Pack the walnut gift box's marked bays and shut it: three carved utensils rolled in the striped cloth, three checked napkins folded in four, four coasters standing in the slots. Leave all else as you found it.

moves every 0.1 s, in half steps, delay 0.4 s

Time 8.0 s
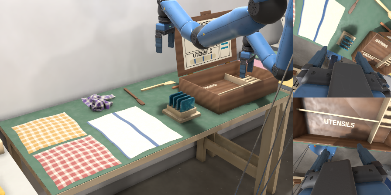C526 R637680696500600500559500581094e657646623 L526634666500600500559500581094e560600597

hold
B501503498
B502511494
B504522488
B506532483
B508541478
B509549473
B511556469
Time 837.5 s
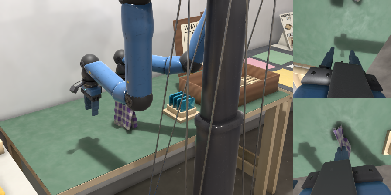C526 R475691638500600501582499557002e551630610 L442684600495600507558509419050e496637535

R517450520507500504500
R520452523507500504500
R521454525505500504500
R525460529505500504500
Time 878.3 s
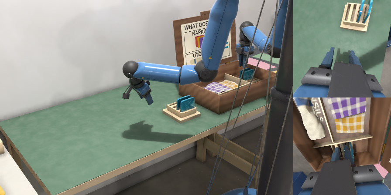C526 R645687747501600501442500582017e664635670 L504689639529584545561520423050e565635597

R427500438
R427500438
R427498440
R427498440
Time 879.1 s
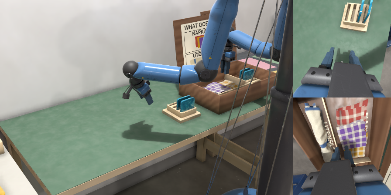C526 R612687720501600501442500582017e664636660 L504689639529584545561520423050e565635597

R431502431
R433502431
R433502431
R433502431
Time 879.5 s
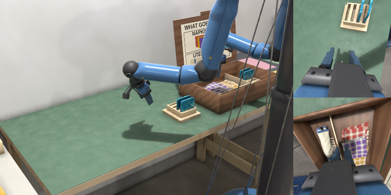C526 R597687706501600501442500582017e662636660 L504689639529584545561520423050e565635597

R433500431
R433500431
R433502431499498502500
R433502431
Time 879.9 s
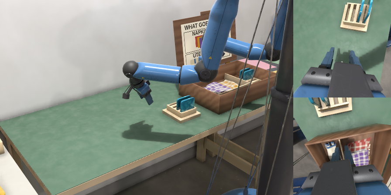C526 R582687691501600501442500582017e656636660 L504689639529584545561520423050e565635597

R433506433
R431514439
R438528450
R449540461
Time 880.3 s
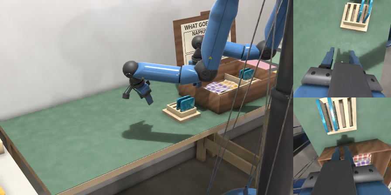C526 R567688676500600501442500581017e647634660 L504689639529584545561520423050e565635597

R471538479
R491530495
R502526501
R502520501
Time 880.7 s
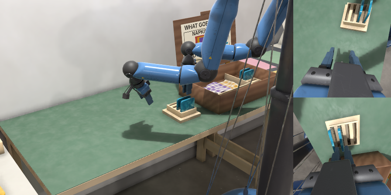C526 R553693663500600501442500581017e634630658 L504689639529584545561520423050e565635597

R500516500
R498510499
hold
R500500500
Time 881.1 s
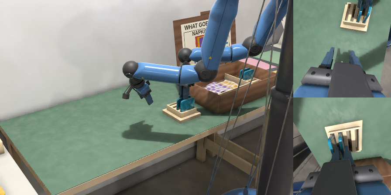C526 R551699662500600500442500581017e630628657 L504689639529584545561520423050e565635597

hold
hold
hold
R500500500500500500493
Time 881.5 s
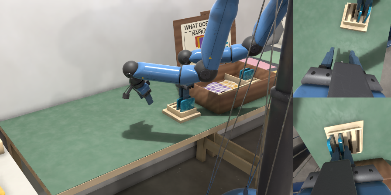C526 R551701662500600500442500581017e629628658 L504689639529584545561520423050e565635597

R500500500
hold
R500500500500500500497
hold
hold
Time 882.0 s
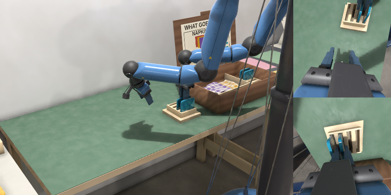C526 R551701662500600500442500581017e629628658 L504689639529584545561520423050e565635597

hold
R500500500500500500497
hold
hold
R502494501
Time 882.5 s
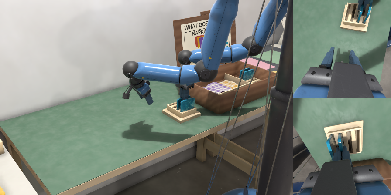C526 R551701662500600500442500581008e629628658 L504689639529584545561520423050e565635597

R502488501
R500480500
R500472500
R500464500
R502456501
R514442509
R530430520
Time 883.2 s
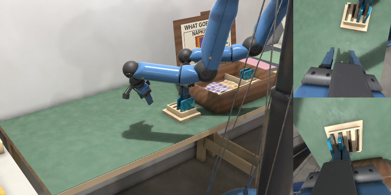C526 R551699662500600500442500581008e630628658 L504689639529584545561520423050e565635597

R542432532
R553442539
R556456549
R556468557
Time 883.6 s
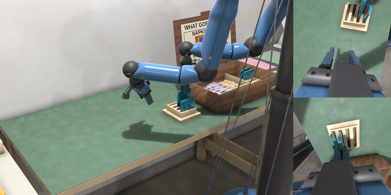C526 R552689663500600500442500581008e632629658 L504689639529584545561520423050e565635597

R553482565
R551494572
R548498575
R548500575
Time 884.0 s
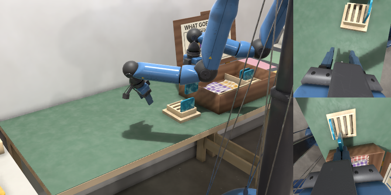C526 R563676671499600500442499581008e641632660 L504689639529584545561520423050e565635597

R550500576
R552498575
R555500571
R560504564
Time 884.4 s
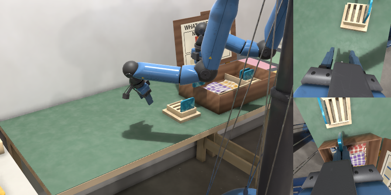C526 R574673686500600500442500581008e648634662 L504689639529584545561520423050e565635597

R566506558
R571508555
R572510552
R572510552
